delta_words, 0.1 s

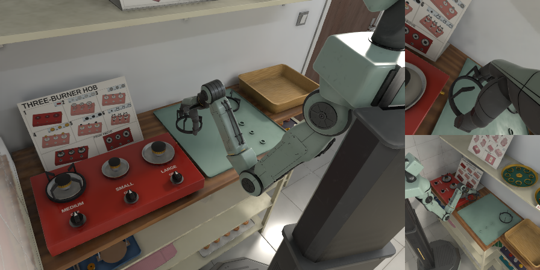R 14 756 947, 3 100 2, -47 0 88, 108, tips 26 0 148, 29 128 148, 6 127 150, -18 144 139. Base. Camera 909, 6 65 76, 100 -9 0

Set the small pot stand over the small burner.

R left 30 up 1 near 24 ccw 1 close 15t499506500i499494502m501493501r500499500
